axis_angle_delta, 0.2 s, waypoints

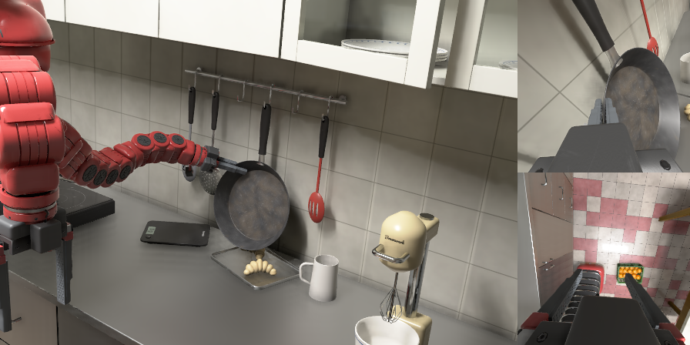R 655 -168 414, 0 0 -100, 0 -100 0, 80. L 227 880 266, 62 73 -30, 60 -68 -42, 6. Camera 1282 -584 862, -53 78 -32, 81 58 7

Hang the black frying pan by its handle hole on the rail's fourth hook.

right position: 0.0 0.0 0.0; rotation: 0.54 -0.84 0.05 0.1
left position: 0.1 1.1 0.2; rotation: 0.92 -0.33 -0.20 2.2; gripper: 0.0
